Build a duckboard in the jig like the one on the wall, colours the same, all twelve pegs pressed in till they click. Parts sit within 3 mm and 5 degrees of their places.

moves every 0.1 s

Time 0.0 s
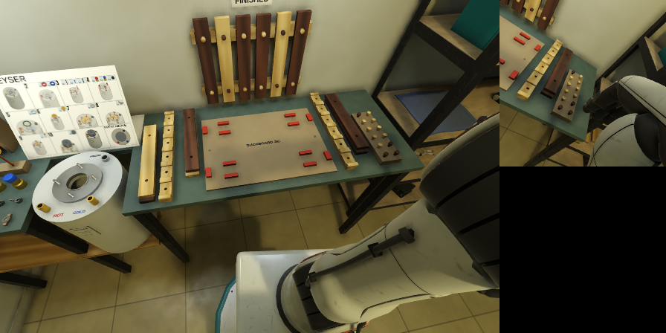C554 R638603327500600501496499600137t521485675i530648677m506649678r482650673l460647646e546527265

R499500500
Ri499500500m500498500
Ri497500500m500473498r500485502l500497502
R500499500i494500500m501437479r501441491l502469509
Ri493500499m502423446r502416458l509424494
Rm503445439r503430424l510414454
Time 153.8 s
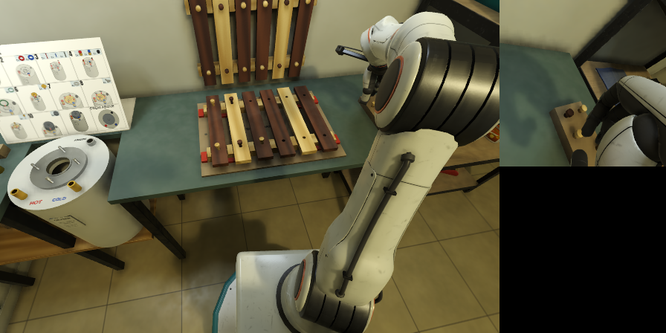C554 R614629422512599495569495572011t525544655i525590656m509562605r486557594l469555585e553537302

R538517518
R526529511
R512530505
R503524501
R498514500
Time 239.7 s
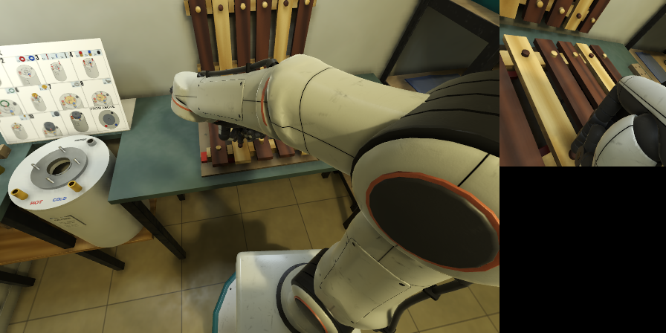C554 R494631372500600502570498572000t530563614i525567677m509562606r486557594l469555585e535527270

R498508496i501497499
R500493496
R516481500i500496499
R533474504i499499500
R542481506i499502501
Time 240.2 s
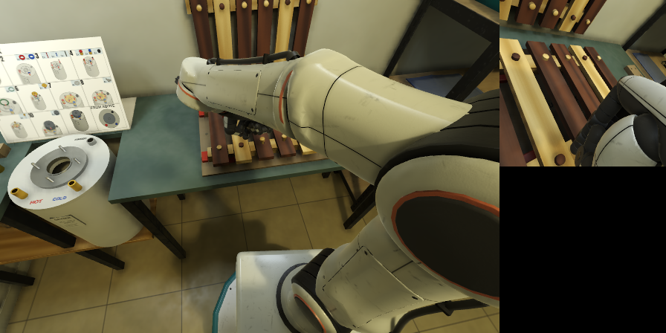C554 R499626371500600500570500572000t530563614i525565676m509562606r486557594l469555585e540527265

R539494506i500502501
R523507504
R509515501
R501519500
R500521499
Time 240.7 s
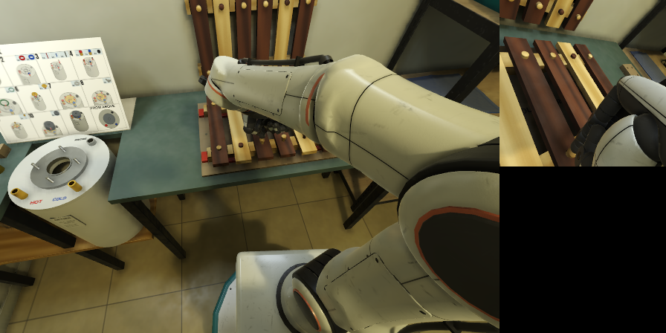C554 R512627373500600500570500572000t530563614i525568677m509562606r486557594l469555585e541527262

R500526498
R499531497
R499524497
R499521494
R498508494i499501500
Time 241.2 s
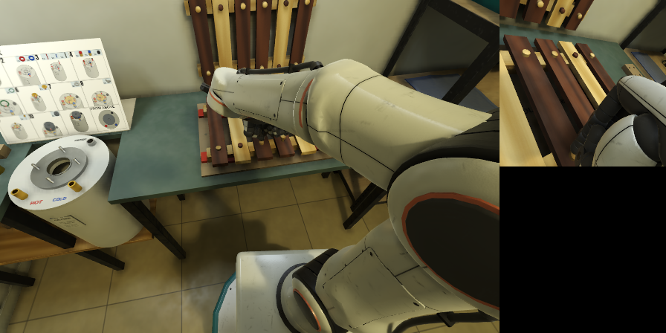C554 R512631375500600502570498572000t530563614i525566676m509562606r486557594l469555585e540527264

R501493495
R518481499
R535474504i500499500
R543481506i500499500
R538494505i500501500
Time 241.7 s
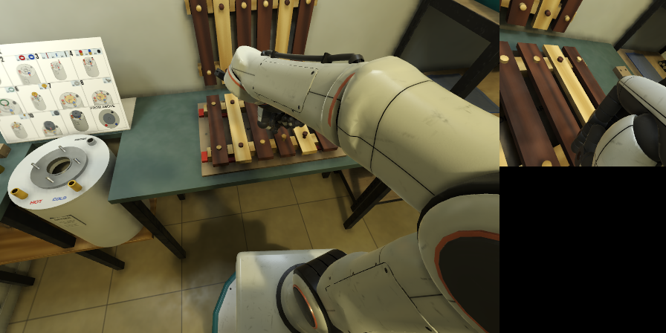C554 R524623375500600500570500572000t530563614i524568677m509562606r486557594l469555585e543527257

R523499503
R508499501i500501500
R501500500
hold
hold
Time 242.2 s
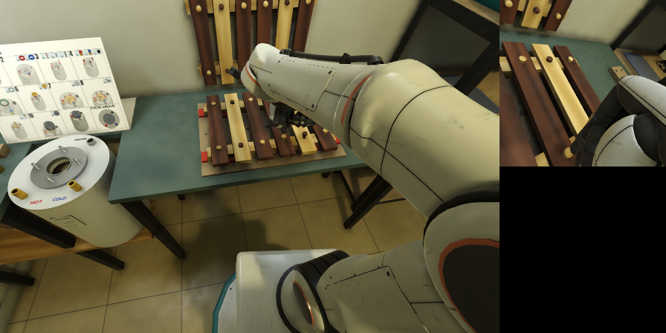C554 R530623376500600500570500572000t530562614i525565676m509562606r486557594l469555585e543527256

hold
R500500500
hold
R500500500
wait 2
R500507500
R500515500
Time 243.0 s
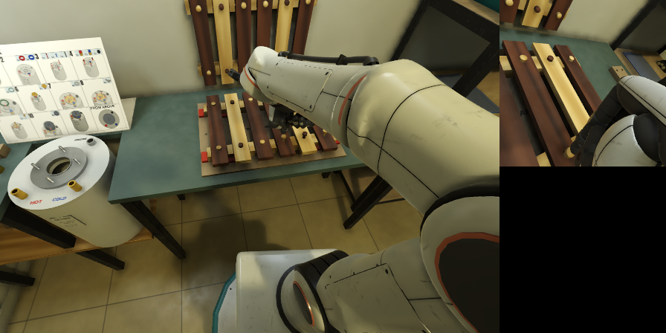C554 R529625376500600500570500572000t530562614i525565676m509562606r486557594l469555585e543527256

R500519499
R501520499
R501525498i499503501
R501530497
R500526496i499507503
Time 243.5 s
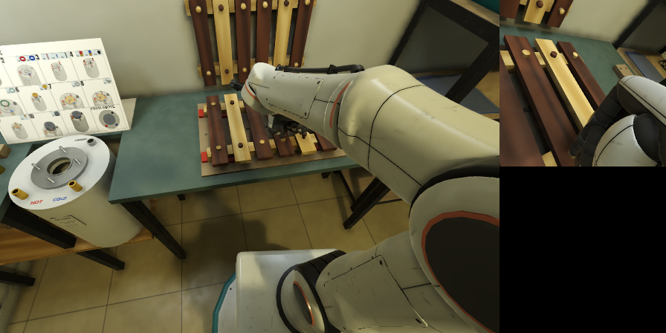C554 R530631378500600503570498572000t529561614i525562675m509562606r486557594l469555585e542527260

R499523496
R499511496i499507502
R501497496i499506502
R517484500
R535474505499500500500i499502501
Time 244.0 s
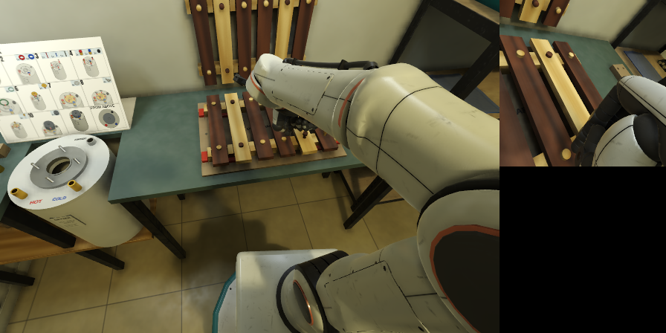C554 R535626377500600500570500572000t530563614i524568677m509562606r486557594l469555585e543527257

R542480508i500499500
R538494507i500499500
R523507504
R508514501
R500519500
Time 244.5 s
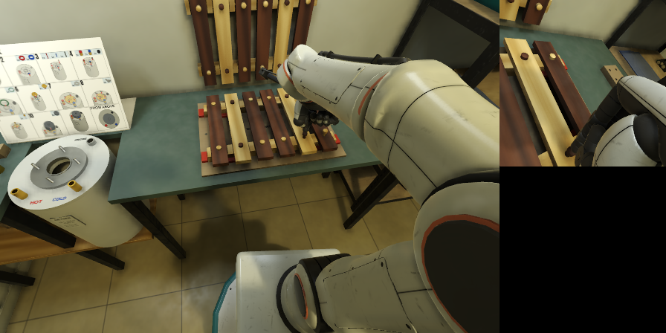C554 R547627380499600500570500572000t530563614i524568677m509562606r486557594l469555585e541527256

R499521499
R500525498
R500529498i500502501
R500526496
R499523494i499506502
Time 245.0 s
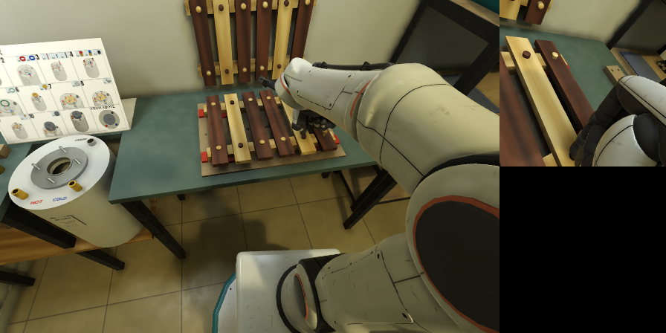C554 R547631382500600503569498572000t530562614i525562675m509562606r486557594l469555585e541527259

R499510494i499506502
R503495495
R519483499i499506502
R535474504
R542481506i499502501
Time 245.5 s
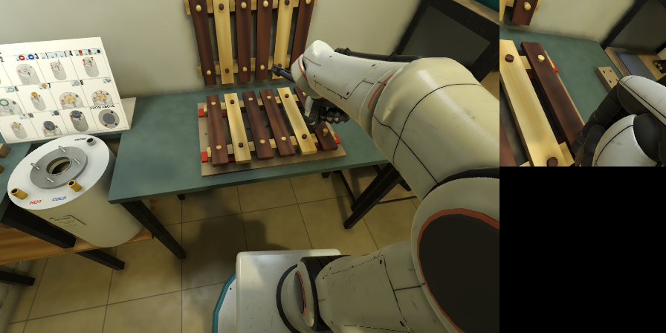C554 R557623381500600500570500572000t530562614i524569677m509562606r486557594l469555585e541527256

R538495505
R523508503i500499500
R508515501
R500519499
R499521499
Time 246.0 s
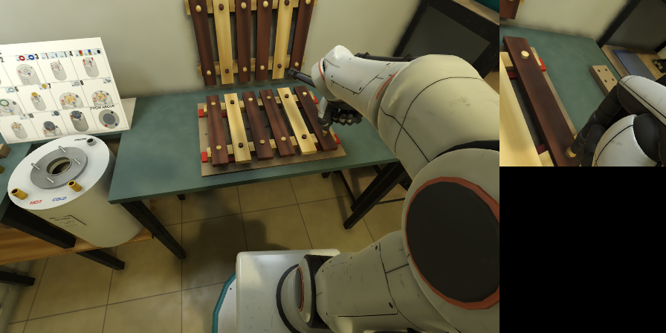C554 R565628383500600501570499572000t530563614i525566676m509562606r486557594l469555585e540527259

R499526498
R498532497
R498524496
R497521495
R497508495i499504501
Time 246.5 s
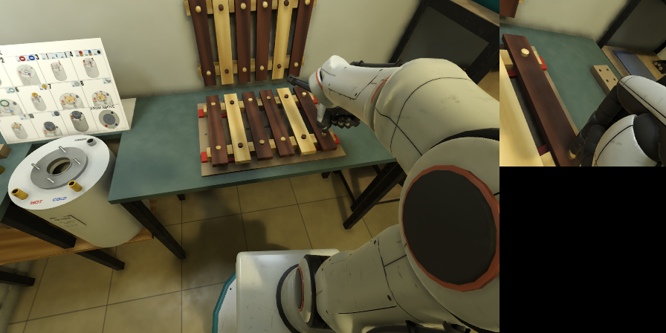C554 R566631384501600503569498572000t530562614i525565676m509562606r486557594l469555585e540527261

R497494495
R498483497i499503501
R499475499i499504501
R499482500i500502501
hold
